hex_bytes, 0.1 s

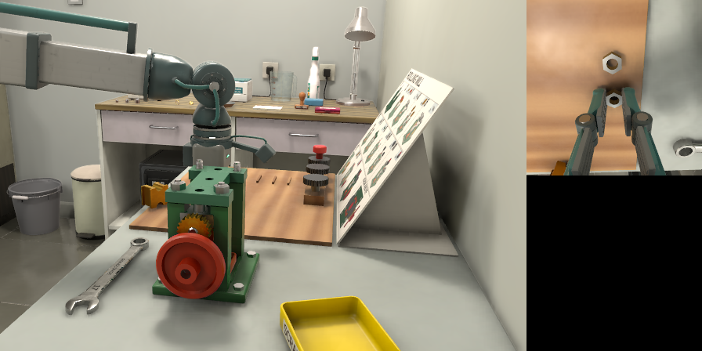R -79 311 805, 0 100 -1, -15 0 -99, 16. Base. Camera 336, 1 28 96, 100 -3 0

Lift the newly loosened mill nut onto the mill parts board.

800800800800800800B70800800800
